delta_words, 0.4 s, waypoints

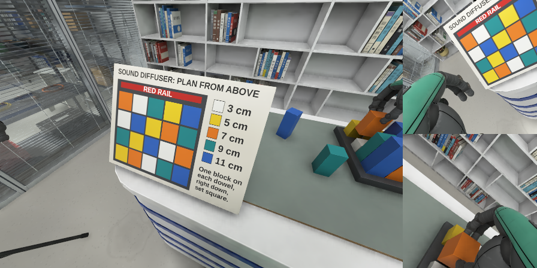R 539 243 365, -1 100 -2, 37 3 93, 35, tips 16 20 124, 24 71 125, 6 70 125, -10 43 56, -22 42 51. L -314 139 122, 1 100 0, -20 0 -98, 62, tips 15 -8 124, 24 -86 125, 6 -86 125, -10 -40 66, -21 -39 60. Base. Head 0 22. Camera 391, 0 66 75, 100 0 0

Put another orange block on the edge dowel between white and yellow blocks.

R right 1 down 31 away 1 tipright 2 close 15t501517496i499493498m500492497r499500500l501499501 L away 1 tipaway 0t500500500i500500500m500500500r500500500l500500500 B500500500
